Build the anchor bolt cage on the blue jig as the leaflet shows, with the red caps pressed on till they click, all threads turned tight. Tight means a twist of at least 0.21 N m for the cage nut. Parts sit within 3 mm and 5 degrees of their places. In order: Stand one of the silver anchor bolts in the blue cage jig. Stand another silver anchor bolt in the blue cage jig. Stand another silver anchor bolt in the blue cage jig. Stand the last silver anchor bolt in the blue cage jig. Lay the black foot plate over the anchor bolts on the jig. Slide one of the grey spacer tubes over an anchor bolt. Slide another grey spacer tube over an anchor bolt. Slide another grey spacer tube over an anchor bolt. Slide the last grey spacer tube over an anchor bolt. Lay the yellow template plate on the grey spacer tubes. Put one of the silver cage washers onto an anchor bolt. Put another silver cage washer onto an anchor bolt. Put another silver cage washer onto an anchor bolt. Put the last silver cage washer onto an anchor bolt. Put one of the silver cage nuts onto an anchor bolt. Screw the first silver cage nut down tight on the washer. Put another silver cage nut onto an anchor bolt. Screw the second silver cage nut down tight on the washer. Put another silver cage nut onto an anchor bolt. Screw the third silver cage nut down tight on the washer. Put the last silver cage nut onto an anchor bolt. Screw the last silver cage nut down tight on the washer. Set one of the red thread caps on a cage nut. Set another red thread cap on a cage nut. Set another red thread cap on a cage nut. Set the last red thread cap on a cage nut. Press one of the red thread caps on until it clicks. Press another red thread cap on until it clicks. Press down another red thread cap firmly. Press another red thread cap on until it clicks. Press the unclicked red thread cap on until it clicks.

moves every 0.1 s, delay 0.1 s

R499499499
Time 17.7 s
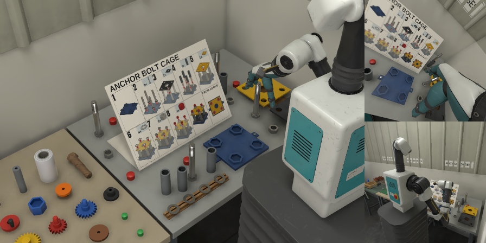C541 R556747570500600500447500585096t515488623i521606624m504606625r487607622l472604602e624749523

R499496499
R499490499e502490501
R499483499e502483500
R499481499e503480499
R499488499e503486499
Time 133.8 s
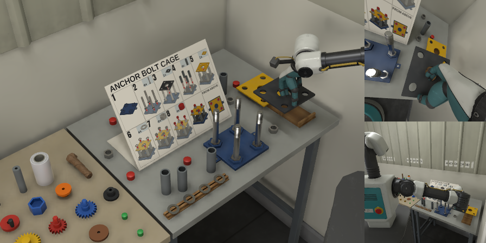C541 R581764586512593465471537589034t515521624i523570626m506570626r490543556l478542551e652690540

R460459476
R457467473501499501500
R454477470
R451492467501498501500
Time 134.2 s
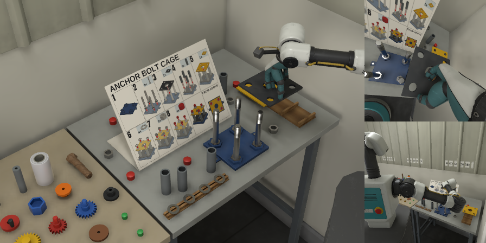C541 R568752578511593465471537588033t515521624i523570626m506570626r490543556l478542551e644705537

R452504467
R458512469502498501500
R467514475502498500500
R478512482
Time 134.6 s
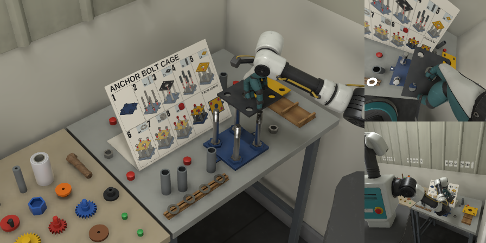C541 R550754565512593464469538587033t515521624i523570626m506570626r490543556l478542551e619727523

R485508488502499501500
R492502493
R496498496503500502500
hold
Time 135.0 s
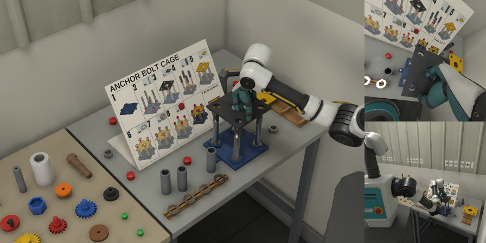C541 R543759560513592464467538587033t515521624i523570626m506570626r490543556l478542551e610732515

R500495499503500501500
hold
R500494499503500501500
hold
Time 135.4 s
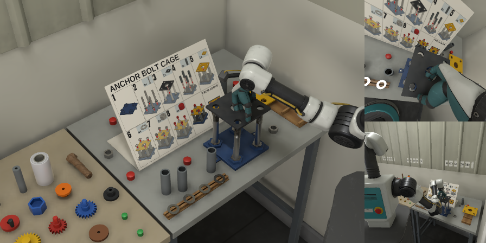C541 R543760560512593465467537587033t515521624i523570626m506570626r490543556l478542551e610733514

hold
R502499500502500502500
R502503501502500503500
R502503501502501503500
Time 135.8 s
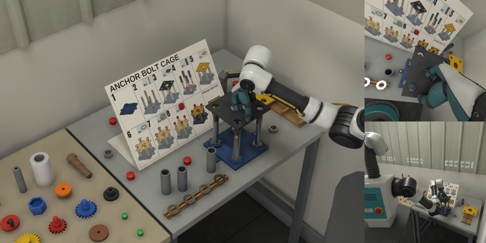C541 R543760560511593466467536587033t515521624i523570626m506570626r490543556l478542551e612733515

R501499501
R500496500
R499496498
R500496497
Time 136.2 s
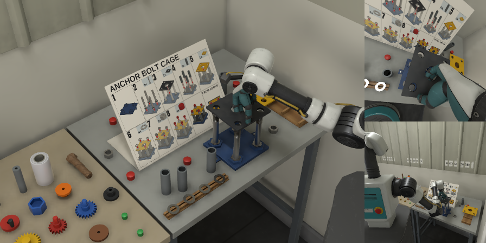C541 R543762561509593466467535588033t515521624i523570626m506570626r490543556l478542551e613733514

R501496497
R503496499
R503496500t501522495
R502497501
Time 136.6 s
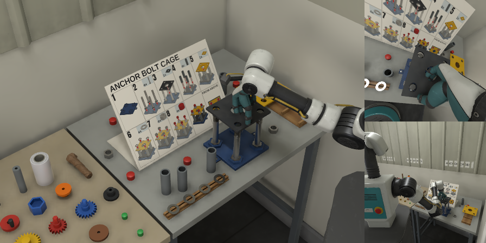C541 R543763560509593466467535588033t515521624i523570626m506570626r490543556l478542551e613734514

hold
R499496500
R498496500
R499496499
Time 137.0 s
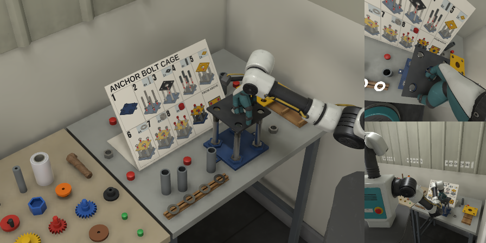C541 R543764561509593466467535588033t514521624i523569626m506569626r490543556l478542551e613734514

R500496498
R501496498
R501497498
R501496499
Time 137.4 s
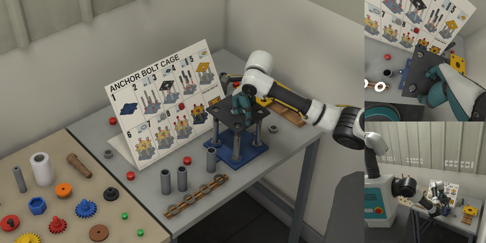C541 R543764561509593466467535588033t514521624i523569626m506569626r490543556l478542551e613734514

hold
hold
hold
hold
R501494499
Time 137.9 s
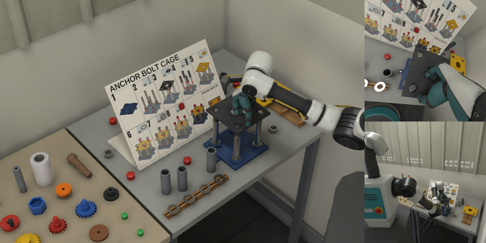C541 R543764561509593466467535588033t514521624i523569626m506569626r490543556l478542551e613734514

R501493499
hold
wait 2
R500502498503500499500
R500511498
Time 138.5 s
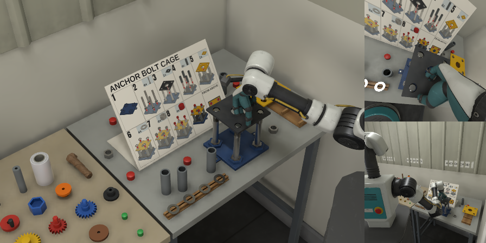C541 R543765561510594466467535588033t514521624i523569626m506569626r490543556l478542551e613734514

R500519498503500498500
R500521499
R500522499
R501522499
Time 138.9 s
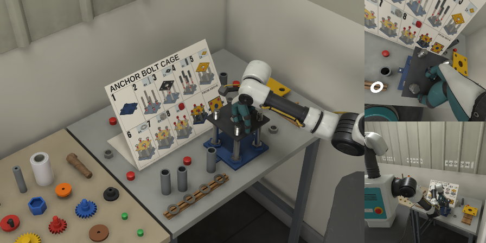C541 R543773560512594467468535588033t514521624i523569626m506569626r490543556l478542551e612736510

R501522499
R501522499
R500522499
R500522499
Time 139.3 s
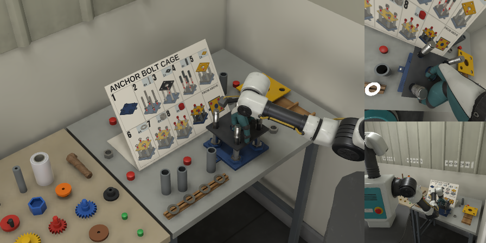C541 R543784560512594467468535588033t514521624i523569626m506569626r490543556l478542551e612738507

R500521499t503523494m499487495
R501520500
R500516499
R500510499
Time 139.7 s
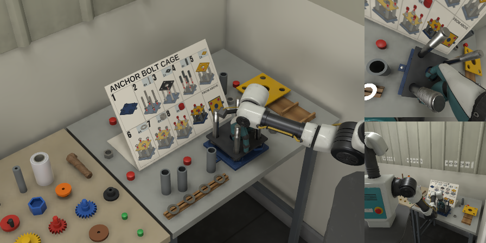C541 R544795560512593467468535588033t514521624i523569626m505569626r490543556l478542551e610740504

R500502499
R501497500
hold
hold
hold
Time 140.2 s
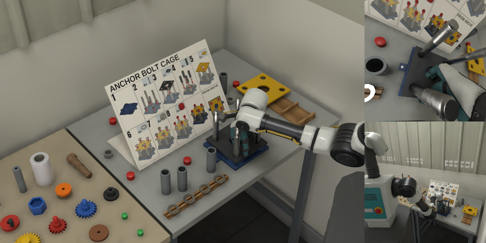C541 R543797560512594467468535588033t514521624i523569626m505569626r490543556l478542551e610740504

R500498499500500500500t502517496i499489497m500490496
Rt501506499i500496499m500496499
Rt500499500i500501500m500501500
R501498498t500497500i500504500m500503500
Rt500495500i500506500m500505500
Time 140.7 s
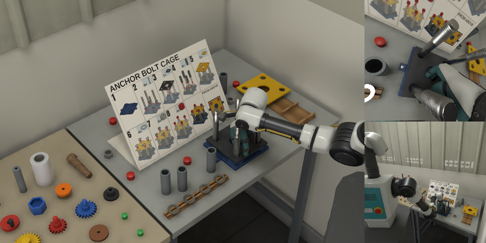C541 R543797560512593466468536588035t514520624i523569626m506570626r490543556l478542551e609739504

Rt501489500i500514500m500514499r500498503l500498504
Rt501489500i501515500m500514499l500499503
Rt501495500i501515500m501513499r500498507l501498506
Rt500501500i501510499m501508499r500500504l501500503
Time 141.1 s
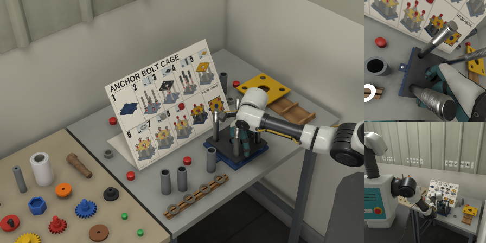C541 R543796560512594467468535588054t515510624i523578625m506581625r490541558l478540553e609740504

Rm501504499r500500503l500500503
Rt500502500m501502500r500500502l500500502
R501501500t500502500i501505500m500500501r500500502
R500501501t500501500m500499501r500500502
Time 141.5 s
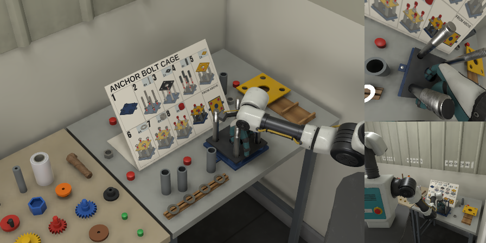C541 R543796561511594468468534588059t515511624i524584624m507586624r490541564l478540558e609740504

R500500502i501504501m500499501l501500501
R499498501i500502501m500498501r500499501
R500495500m500497500r500499501
R500491499i500500501
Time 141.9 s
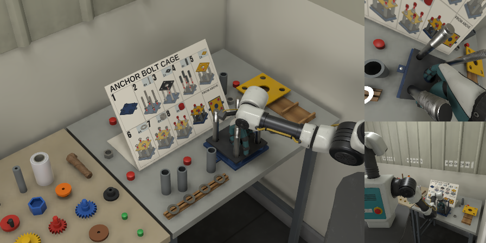C541 R543796562512594467468535588058t515512624i524586625m507584625r490540565l479539559e609739505

R501484499i500497500m500498500
R501477499i500496500
R501470498i500496499
R500463498i500498500
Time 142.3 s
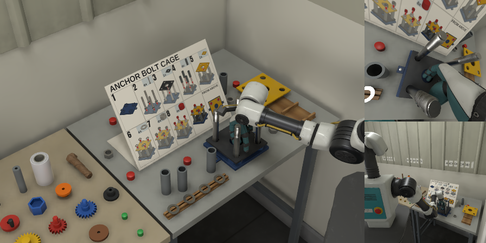C541 R543791562512594467468535588056t515512624i524583626m507582625r490540566l479539559e609739506

R500454499
R500446499
R500441499
R499442497501499500500
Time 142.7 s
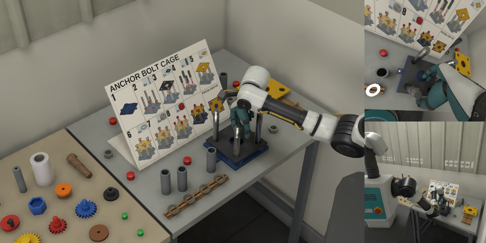C541 R543775562512594467468535588055t515512624i524582626m507581625r490540566l479539559e611736510

R490449492503499501500
R478461484506499502500
R465482475509499503500
R458501470512499504500
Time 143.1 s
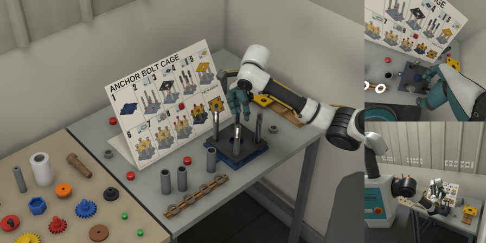C541 R539756560510595471467531589054t515512624i524582626m507581625r490540566l479539559e606734512

R459520470513499505500
R465532474514499505500
R474538480513499505500
R481536485511498504500
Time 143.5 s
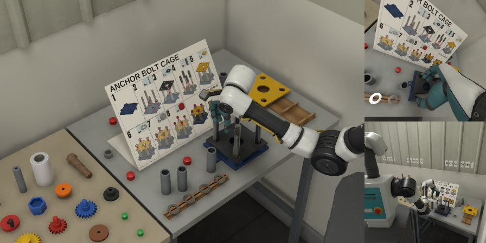C541 R522763549504599489464511593054t515512624i524582626m507581625r490540566l479539559e594741489

R488529490508499504500
R492520492505499503500
R496510495503500502500
R498503497
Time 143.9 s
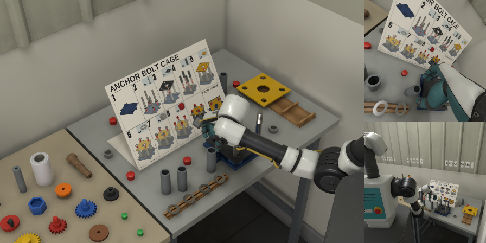C541 R517774546500600499462501593054t515512624i524582626m507581625r490540566l479539559e594743483

R500500499
hold
hold
hold
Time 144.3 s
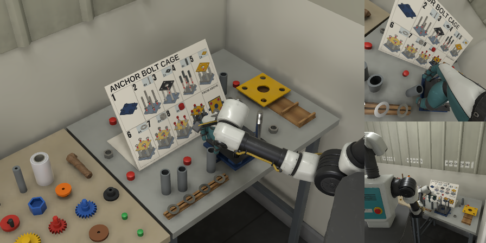C541 R517775546500600500462500593054t515512624i524582626m507581625r490540566l479539559e594743482

R501506499t500504500i500498500m500498500
R501515499t501518498i499491499m499491498r500501498l500500499
R501522499t500506500i499497500m500497500r500501500l500499500
R501523498t501519496i499489498m500490498r500500498l500500499
R500518498t499493501i500502500m500502501r500500501l500500501
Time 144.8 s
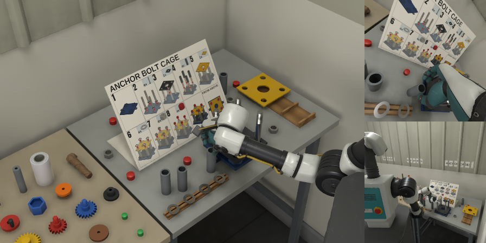C541 R517780546500600500462500593037t516523624i523576625m506576624r490541565l479539559e595744482

R500512498
R500505499t499488502i501505501
hold
Rt500499500
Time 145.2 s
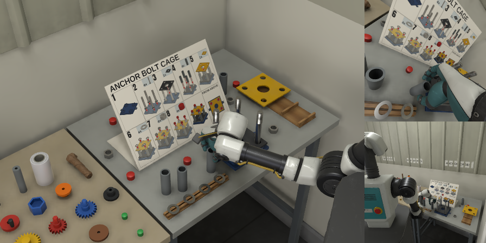C541 R517786545500600500462500593045t515517624i523577625m506577625r490541566l478539560e596744481

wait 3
R500499499t501508500i497493500m498493500
Rt502515500i497490500m498489500
Rt502513500
hold
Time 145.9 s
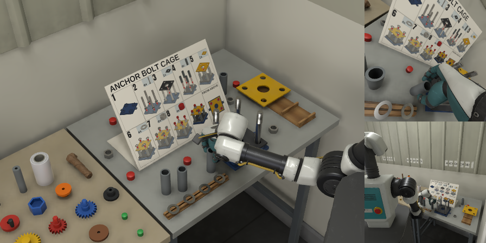C541 R517786546500600500463500593032t516524625i521571625m504571625r490541566l478539560e596744481

Rt501506499m500497500
Rt501510498i500497499m500496499
Rt501512497i500496499m500494499
Rt500514496i500494499m500493498
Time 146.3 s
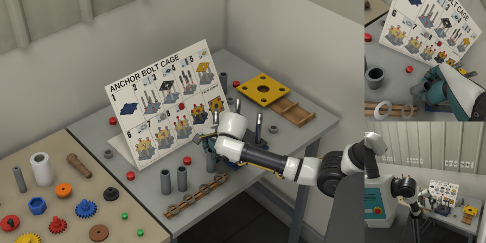C541 R517786546500600500462500593024t517529625i521569625m504568626r490541566l478539560e596744481

Rt500516496i500493499m500492498
Rt500517495i499492499m501491497
hold
hold
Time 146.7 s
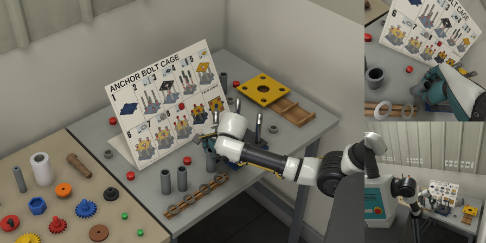C541 R517786546500600500462500593023t517530625i521569626m503567626r490541566l478539560e596744481

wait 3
R500499500
hold
hold
R501499499
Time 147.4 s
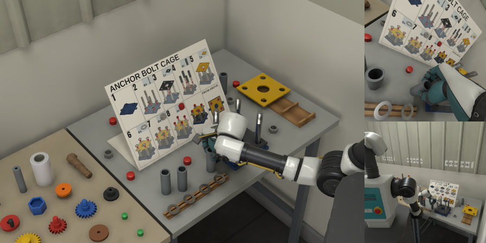C541 R517786546500600500462500593023t517530625i521568626m504567626r490541566l478539560e596744482

hold
R501494499
R500484499
R500470499
R500457499
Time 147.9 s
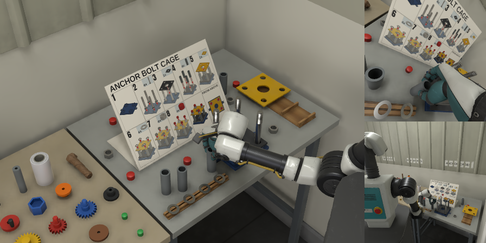C541 R517785546500600500462500593023t517530625i521569626m504567626r490541566l478539560e596744482

R500447498
R500440499
R502436499
R505435501
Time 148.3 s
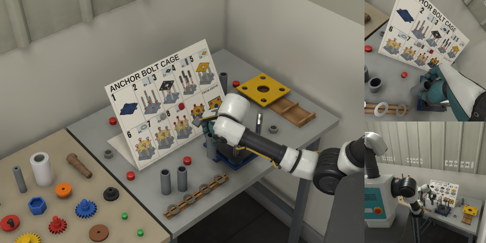C541 R517764546499600500462500593023t517530625i521569626m504567626r490541566l478539560e591741484

R513440503
R525447508
R536463512
R543480515
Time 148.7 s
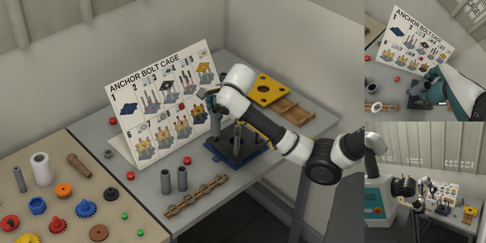C541 R521745547499600500462500593023t517530625i521569626m504567626r490541566l478539560e589739489

R539495513
R529502509
R517503504
R507502500
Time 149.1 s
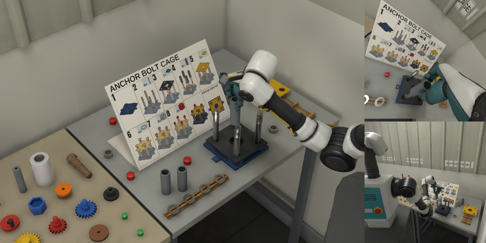C541 R536741553500600500462500593023t517530625i521569626m504567626r490541566l478539560e603740501

R502499499
hold
hold
R501503498501500501500
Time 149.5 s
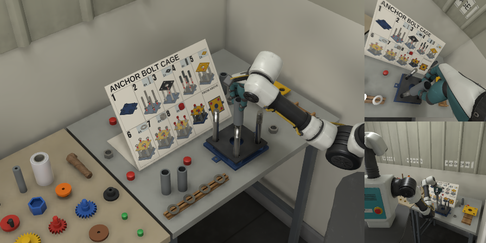C541 R538742553500600500462500593023t517530625i521569626m504567626r490541566l478539560e606740502

R502507498502500502500
R502510497
R501510498501500502500
R500514498
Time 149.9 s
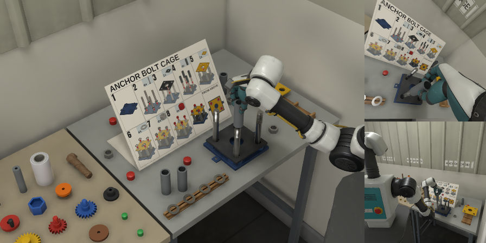C541 R538745553498600501462498593023t517530625i521569626m504567626r490541566l478539560e609742500

R500519499
R500528498
R501536499
R501543498
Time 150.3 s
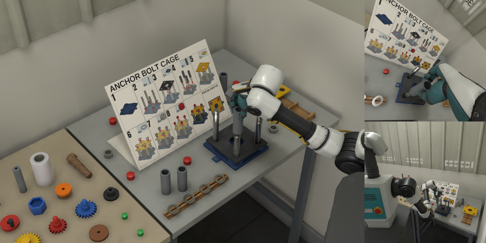C541 R538753553497600501462497593023t517530625i521569626m504567626r490541566l478539560e612743498

R500544499
R500541498
R500535499
R500524499
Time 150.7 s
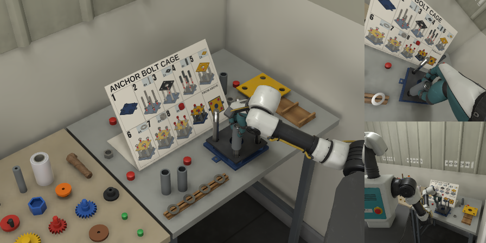C541 R538770553497600501462498593023t517530625i521569626m504567626r490541566l478539560e617746493

R501515499
R501507499
hold
Rt497502500i500498499m500499499
